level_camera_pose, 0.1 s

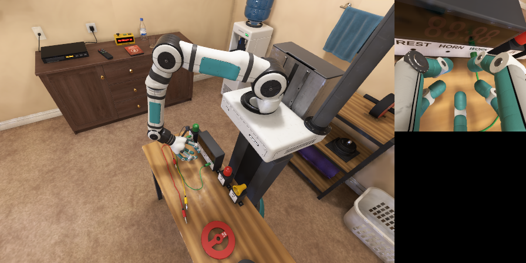R 38 840 610, 79 61 -5, -25 24 -94, 42, tips 0 -29 146, 28 -9 147, 17 23 147, -17 24 147, -27 -9 146. Base. Camera 931, 5 73 68, 100 -6 0
R509710403579561495475524406042t500500500i500500500m500500500r500500500l500500500 B500500500

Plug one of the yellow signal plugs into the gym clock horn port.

R506711408577562483461524411042
